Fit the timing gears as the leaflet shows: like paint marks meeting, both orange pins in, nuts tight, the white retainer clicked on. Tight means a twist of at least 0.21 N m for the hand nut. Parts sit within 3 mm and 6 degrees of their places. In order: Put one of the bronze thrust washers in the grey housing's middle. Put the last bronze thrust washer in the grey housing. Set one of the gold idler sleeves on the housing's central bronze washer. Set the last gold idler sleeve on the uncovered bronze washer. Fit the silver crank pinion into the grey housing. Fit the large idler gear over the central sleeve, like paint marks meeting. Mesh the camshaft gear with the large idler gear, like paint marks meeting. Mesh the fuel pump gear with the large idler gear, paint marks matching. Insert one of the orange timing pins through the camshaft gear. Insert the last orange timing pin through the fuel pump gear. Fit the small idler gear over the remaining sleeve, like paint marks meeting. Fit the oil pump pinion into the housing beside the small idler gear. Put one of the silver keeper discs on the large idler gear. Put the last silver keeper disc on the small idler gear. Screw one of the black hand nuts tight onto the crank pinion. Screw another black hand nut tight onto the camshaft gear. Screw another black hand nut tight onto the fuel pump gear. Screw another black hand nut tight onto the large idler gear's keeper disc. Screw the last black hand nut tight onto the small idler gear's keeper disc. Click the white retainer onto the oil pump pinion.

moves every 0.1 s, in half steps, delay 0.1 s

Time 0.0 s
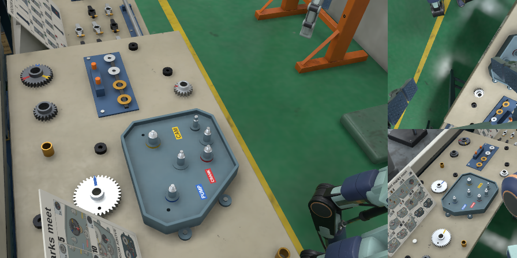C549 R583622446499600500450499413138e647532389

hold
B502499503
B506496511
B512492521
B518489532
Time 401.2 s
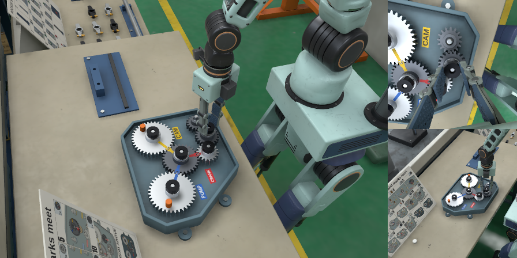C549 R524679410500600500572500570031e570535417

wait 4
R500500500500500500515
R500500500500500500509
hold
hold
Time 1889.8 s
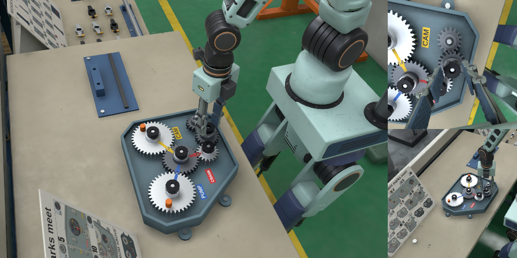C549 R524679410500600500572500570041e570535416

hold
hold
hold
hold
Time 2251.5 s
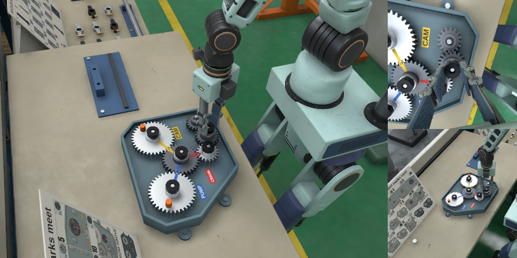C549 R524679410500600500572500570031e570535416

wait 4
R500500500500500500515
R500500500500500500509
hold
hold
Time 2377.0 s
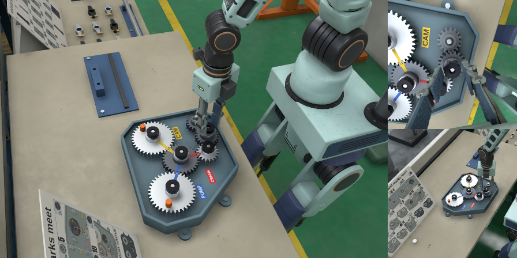C549 R524679410500600500572500570036e570535416

hold
hold
hold
hold
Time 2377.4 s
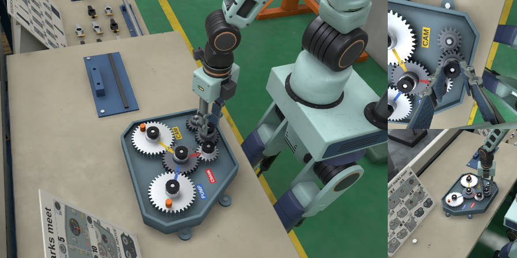C549 R524679410500600500572500570031e570535416

hold
hold
hold
hold
R500500500500500500515
R500500500500500500509
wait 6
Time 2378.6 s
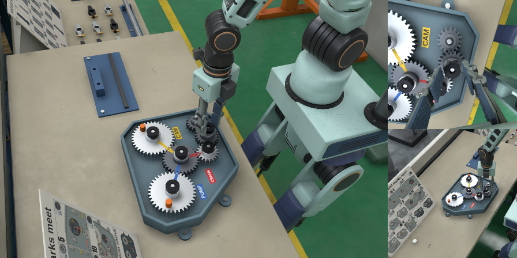C549 R524679410500600500572500570040e570535416

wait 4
R500500500500500500478
hold
hold
hold
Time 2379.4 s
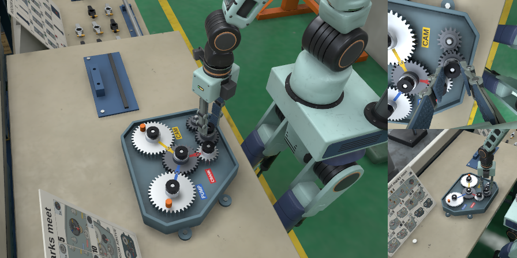C549 R524679410500600500572500570032e570535416

hold
hold
hold
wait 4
R500500500500500500514
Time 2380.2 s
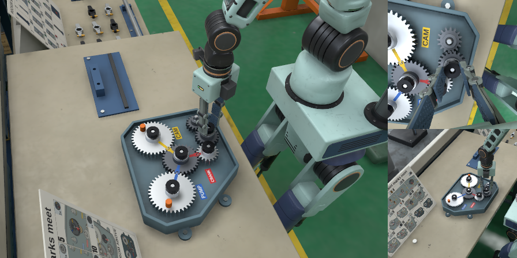C549 R524679410500600500572500570031e570535416

R500500500500500500509
hold
hold
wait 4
R500500500500500500478
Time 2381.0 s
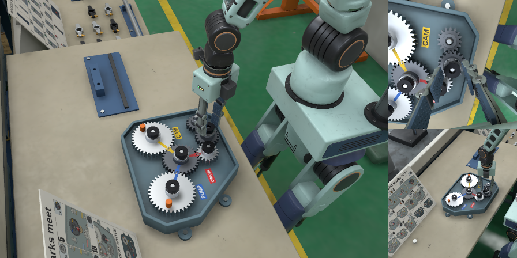C549 R524679410500600500572500570041e570535416

hold
hold
hold
hold
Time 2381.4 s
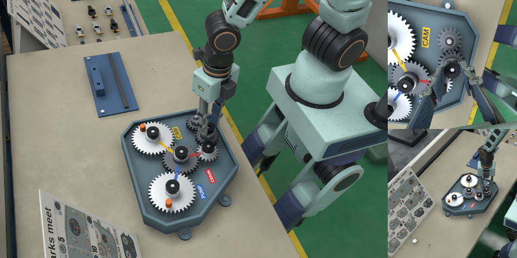C549 R524679410500600500572500570032e570535416

hold
hold
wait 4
R500500500500500500515
R500500500500500500509
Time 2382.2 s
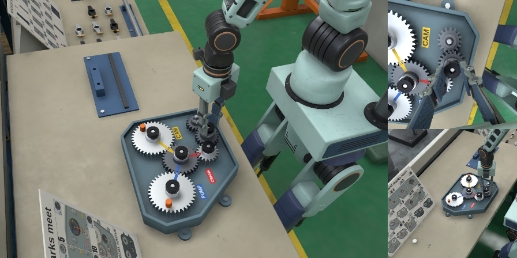C549 R524679410500600500572500570031e570535416

hold
hold
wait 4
R500500500500500500478
hold
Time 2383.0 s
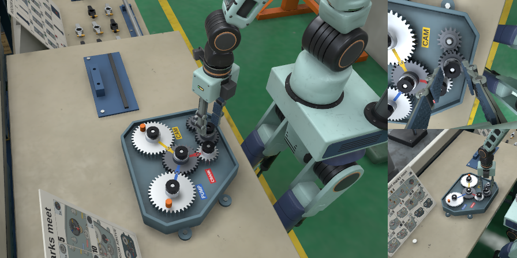C549 R524679410500600500572500570041e570535416

hold
hold
hold
hold
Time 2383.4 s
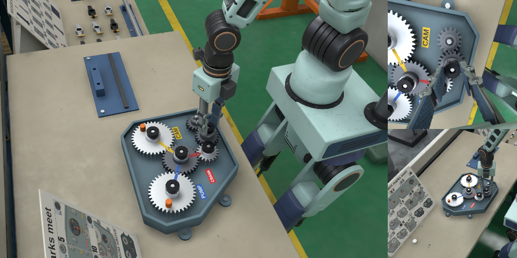C549 R524679410500600500572500570032e570535416

hold
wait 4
R500500500500500500515
R500500500500500500509
hold
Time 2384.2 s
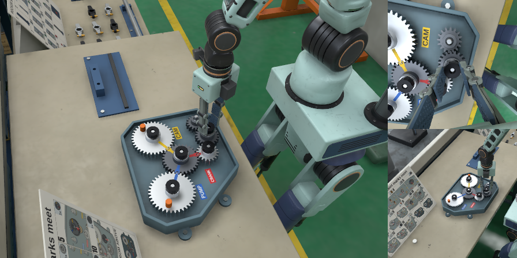C549 R524679410500600500572500570032e570535416

hold
hold
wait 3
R500500500500500500478
hold
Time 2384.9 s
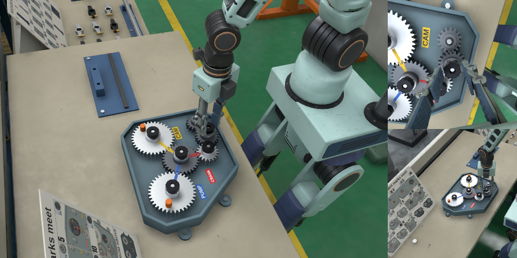C549 R524679410500600500572500570040e570535416

hold
hold
hold
hold
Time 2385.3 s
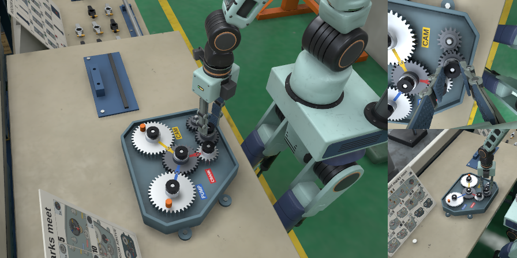C549 R524679410500600500572500570031e570535416

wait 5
R500500500500500500514
R500500500500500500509
hold
hold
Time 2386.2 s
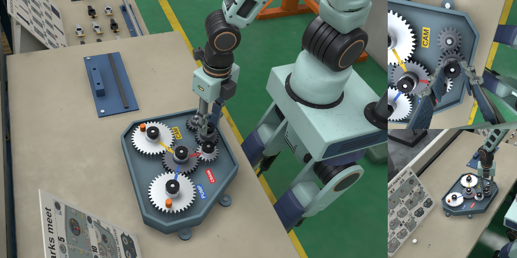C549 R524679410500600500572500570038e570535416

hold
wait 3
R500500500500500500478
hold
hold
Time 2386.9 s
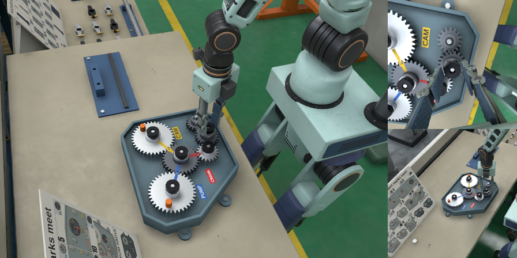C549 R524679410500600500572500570034e570535416

hold
hold
hold
hold
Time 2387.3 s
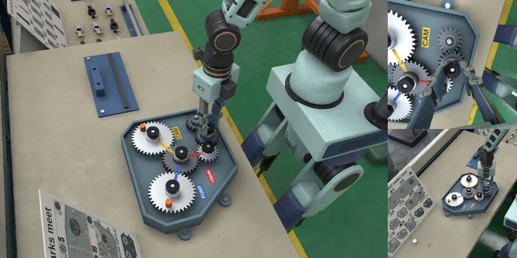C549 R524679410500600500572500570031e570535416

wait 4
R500500500500500500515
R500500500500500500509
hold
hold
hold
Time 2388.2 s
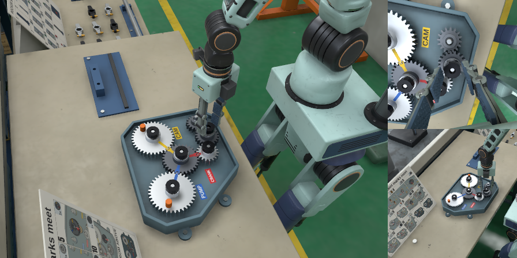C549 R524679410500600500572500570041e570535416

hold
hold
hold
R500500500500500500478
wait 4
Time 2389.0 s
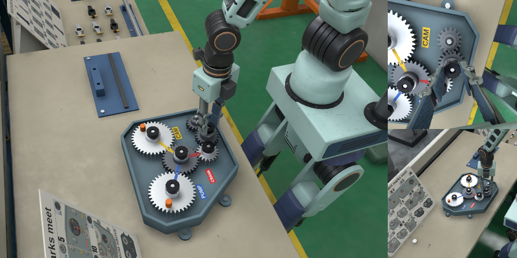C549 R524679410500600500572500570032e570535416

hold
hold
hold
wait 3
R500500500500500500514
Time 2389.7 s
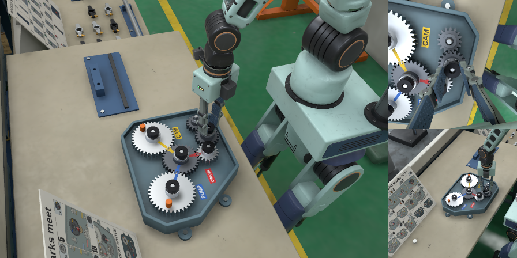C549 R524679410500600500572500570031e570535416

R500500500500500500509
hold
hold
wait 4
R500500500500500500478
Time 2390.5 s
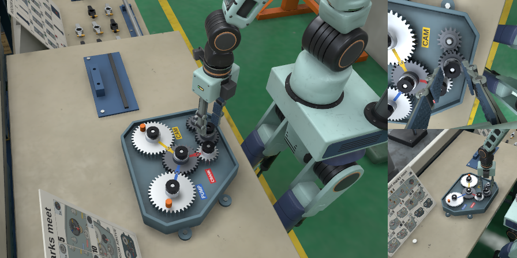C549 R524679410500600500572500570040e570535416

hold
hold
hold
hold
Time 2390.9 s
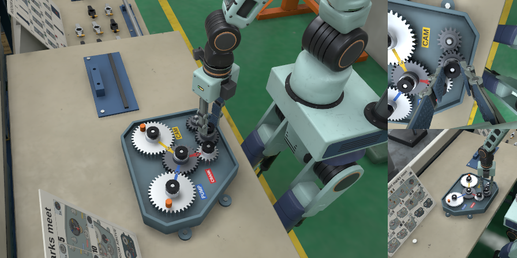C549 R524679410500600500572500570032e570535416

hold
hold
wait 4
R500500500500500500514
R500500500500500500509
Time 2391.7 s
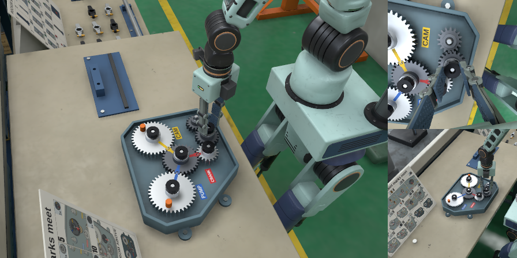C549 R524679410500600500572500570031e570535416

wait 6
R500500500500500500478
hold
hold
hold
hold
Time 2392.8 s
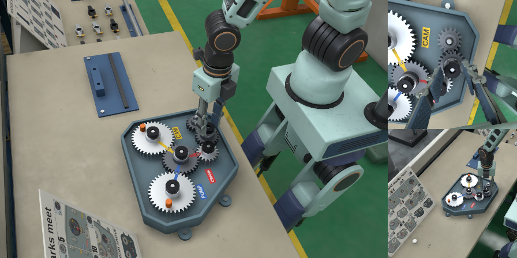C549 R524679410500600500572500570041e570535416

hold
hold
hold
hold
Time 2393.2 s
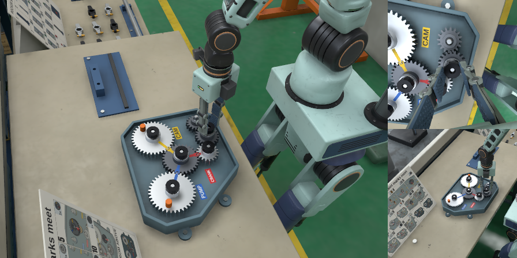C549 R524679410500600500572500570032e570535416

hold
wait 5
R500500500500500500514
R500500500500500500509
hold
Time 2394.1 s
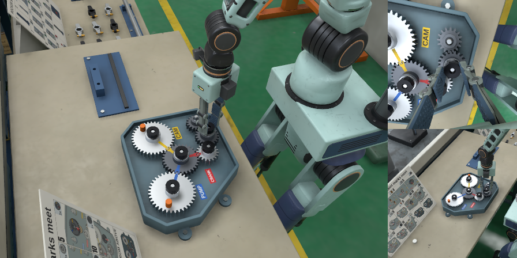C549 R524679410500600500572500570035e570535416

hold
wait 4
R500500500500500500478
hold
hold
